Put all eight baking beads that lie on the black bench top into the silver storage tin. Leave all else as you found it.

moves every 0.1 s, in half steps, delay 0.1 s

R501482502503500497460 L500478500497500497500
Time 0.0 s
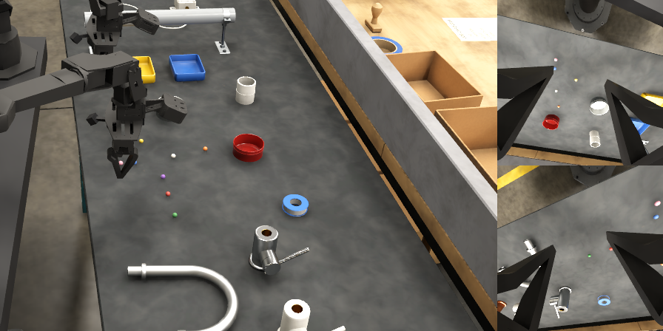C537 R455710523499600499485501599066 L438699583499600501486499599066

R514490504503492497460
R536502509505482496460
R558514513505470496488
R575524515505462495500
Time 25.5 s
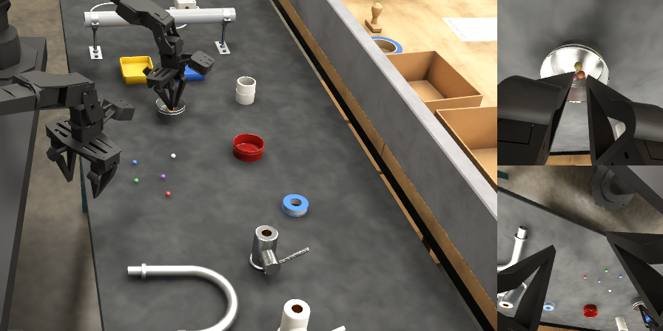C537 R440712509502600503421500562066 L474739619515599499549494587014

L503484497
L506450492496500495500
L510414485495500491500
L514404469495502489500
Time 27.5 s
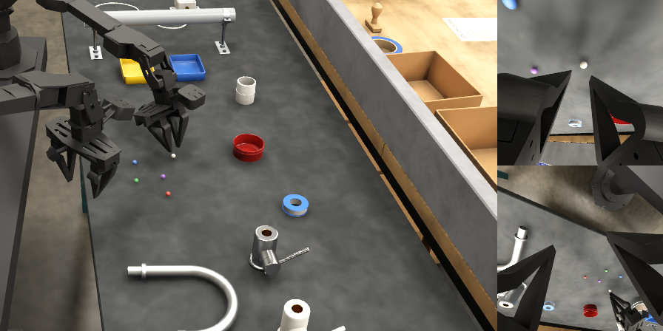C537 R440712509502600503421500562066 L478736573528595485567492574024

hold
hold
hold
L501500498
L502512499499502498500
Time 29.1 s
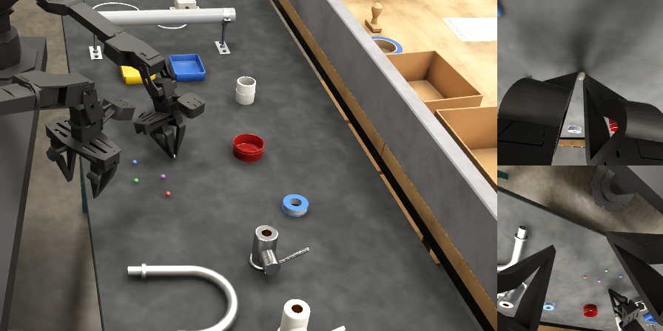C537 R440712509502600503421500562066 L478741573528595485568492573008

L505376519493496491500
L508352537490492488500
L508350566488488487500
L498378598490484488500
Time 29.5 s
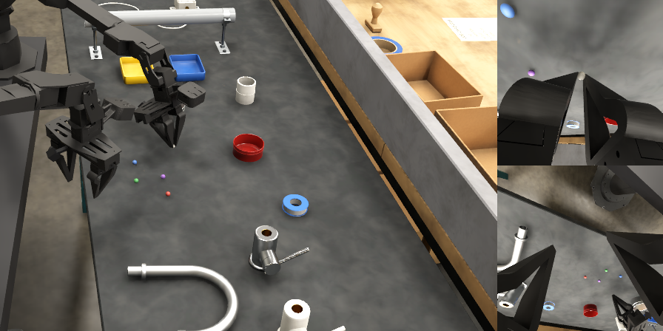C537 R440712509502600503421500562066 L477734577528595485566492574008

L494414620493480491500
L490436627493480491500
L490452627493480491500
L491460623493480491500
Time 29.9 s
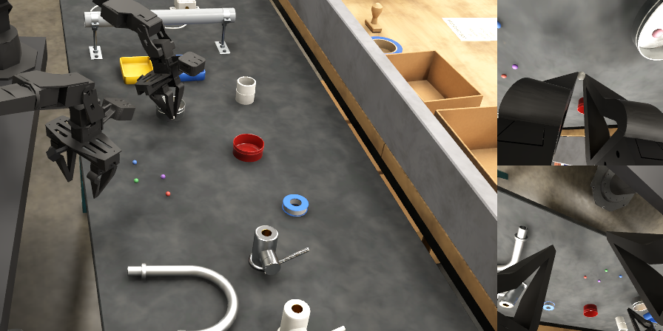C537 R440712509502600503421500562066 L475728594529595488559492580008

L492468612493482491500
L491480596493484491500
L495506570496488493500
L496530545497492497500
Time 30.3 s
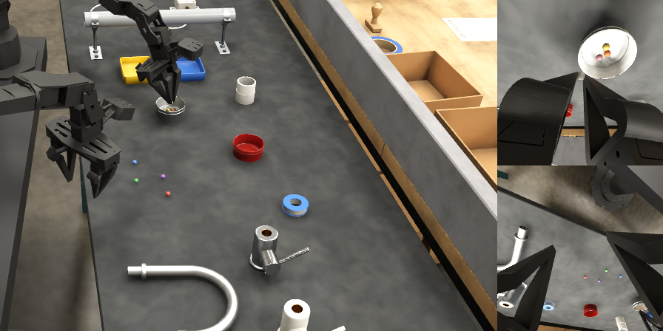C537 R440712509502600503421500562066 L473730611530595490551493586008

L500536521499496498500
L502530506
L501524498499500498500
hold
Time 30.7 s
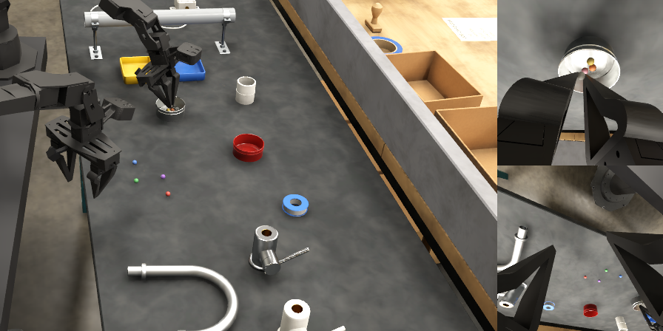C537 R440712509502600503421500562066 L472737615530595491549493587008

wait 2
L501496498
hold
L501496498499500498510
L501494498499500498506
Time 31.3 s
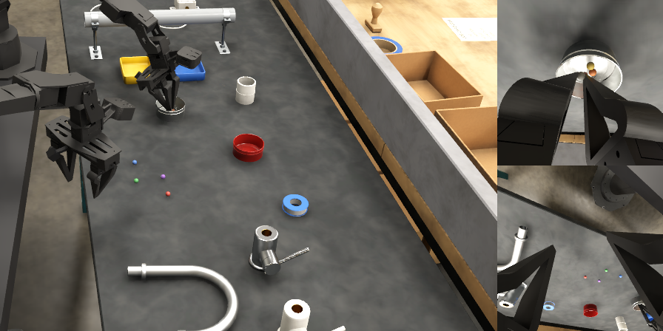C537 R440712509502600503421500562066 L472738615530595491549493587008

hold
L501494498
L501486498
L504450493496500495500
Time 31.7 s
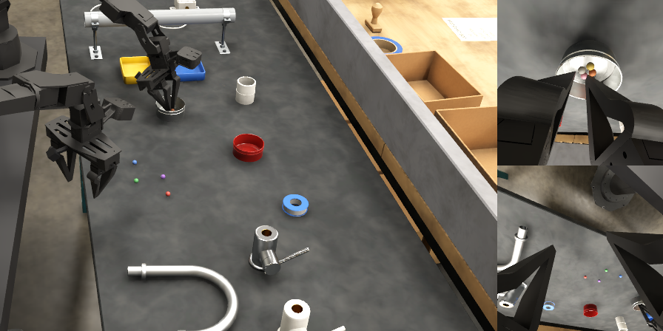C537 R440712509502600503421500562066 L472738615530595491549492587014

L504410486496502493500
L501400465499506496500
L494402435499512498500
L480420400502518499500
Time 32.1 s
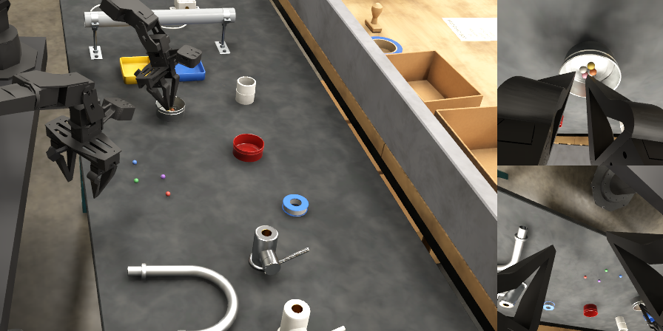C537 R440712509502600503421500562066 L472736615528596492550493586014

L470440371502524501510
L462464355505528505500
L458482350506530507500
L458488350507530509500
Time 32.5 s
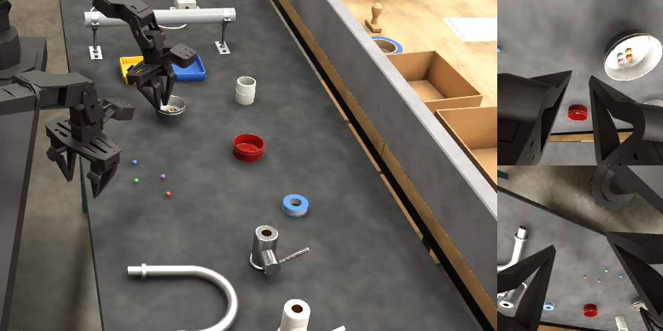C537 R440712509502600503421500562066 L468727599525597491559492580024

L457490354506528507500
L459498366506526507500
L463508382504522505500
L473520410503518503500
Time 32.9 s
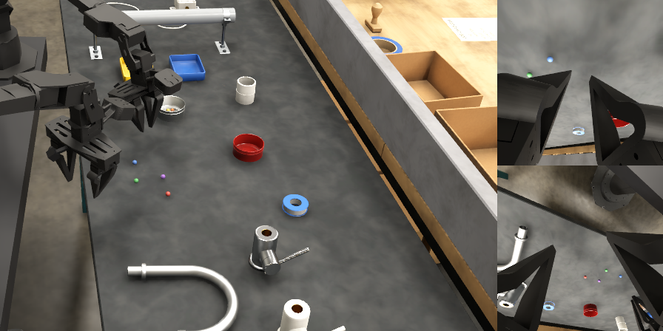C537 R440712509502600503421500562066 L461728577518598493571492570024

L485530438501512502500
L492530465
L498524484
L500510494498502499500
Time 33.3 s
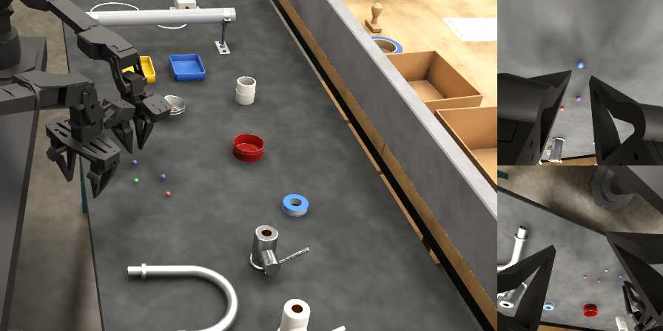C537 R440712509502600503421500562066 L458735566514599494576493565024

hold
hold
hold
hold
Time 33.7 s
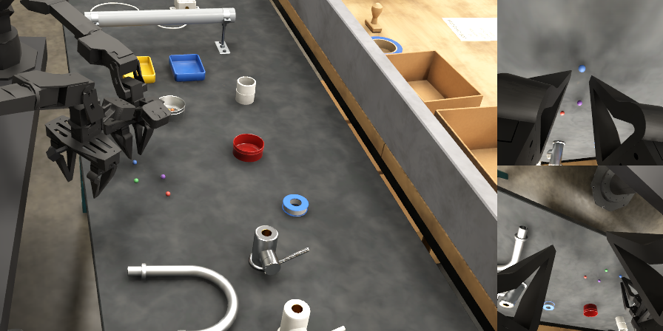C537 R440712509502600503421500562066 L458737566514599494576493564024

L499506496
L499518496
L499522496
L499518496
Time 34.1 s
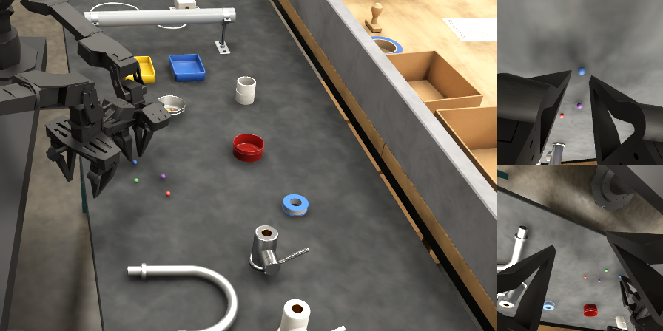C537 R440712509502600503421500562066 L457739566514599494576493564024

hold
L501500496498500499476
hold
hold
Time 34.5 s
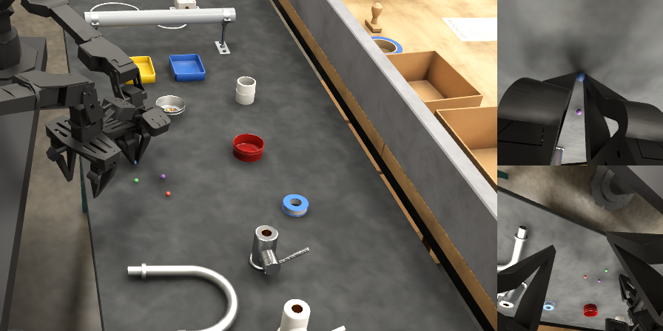C537 R440712509502600503421500562066 L457741566514599494577493564008

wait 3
L504452499495500495500
L507412504492498494500
L512380520489494489500
L523354537485492483500
L535358565481486478500
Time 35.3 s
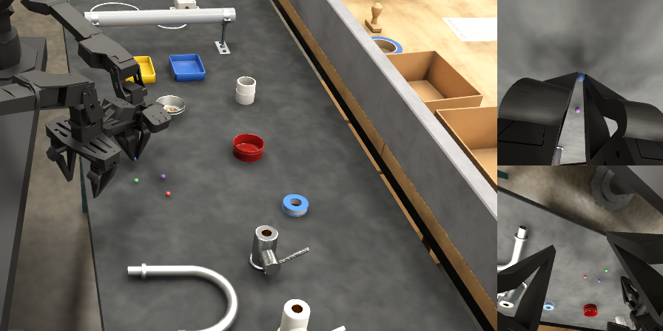C537 R440712509502600503421500562066 L457738567514599494576493565008

L543388594480482474500
L549424617478478473500
L552444629478476473500
L553452631478476473500
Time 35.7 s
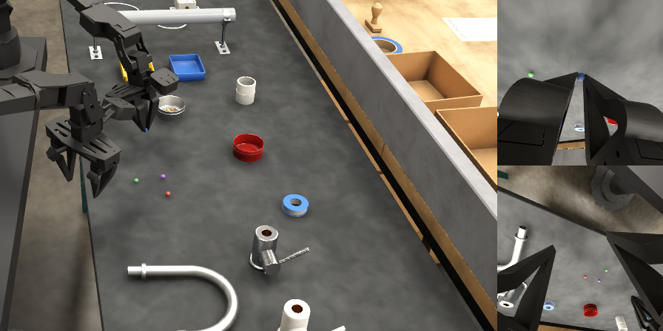C537 R440712509502600503421500562066 L463728581524597489569491572008

L551452631480476472500
L550454627480478472500
L548456622480478472500
L546466612480480474500
